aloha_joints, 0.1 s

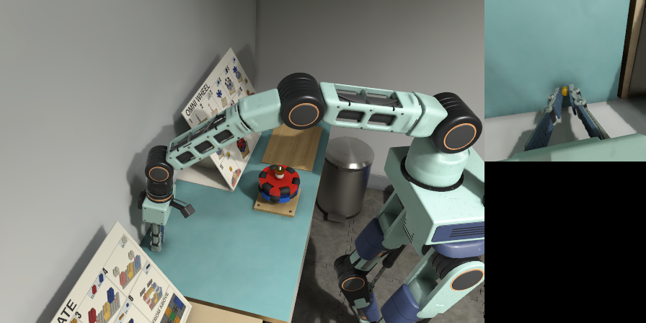R joints -1 71 -7 53 7 48 10, 727 -42 24, 13 -3 -99, 27 96 0, 17. Torso joints 410. Base. Camera 603 796 996, -10 -76 -65, -99 12 0
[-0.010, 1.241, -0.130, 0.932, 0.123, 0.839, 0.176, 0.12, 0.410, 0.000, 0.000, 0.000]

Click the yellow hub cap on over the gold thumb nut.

[-0.009, 1.232, -0.130, 0.942, 0.123, 0.837, 0.175, 0.00, 0.410, 0.000, 0.000, 0.000]
